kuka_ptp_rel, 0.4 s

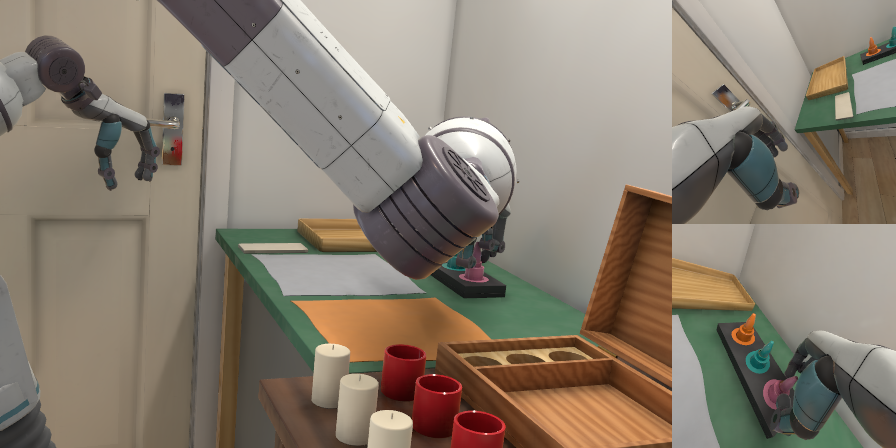R joints 40 38 -38 92 28 -61 31, 752 -262 846, 4 0 -100, 100 6 4, 17, tips 24 32 133, 25 83 135, 9 55 82. L joints -13 25 10 141 16 -74 18, 428 327 930, 14 2 -99, -99 -8 -14, 58, tips 22 -19 153, 30 -97 155, 6 -97 155. Torso joints 557. Base. Camera -432 -942 1198, 74 64 -22, 66 -74 8

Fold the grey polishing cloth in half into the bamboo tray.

R: PTP_REL {A1 0.84, A2 0.64, A3 0.58, A4 1.94, A5 0.94, A6 -2.35, A7 0.06}
R: GRIP(16.6)
R: SET_middle({middle_x 0.0, middle_y -0.1, middle_z 6.1})
L: GRIP(58.0)
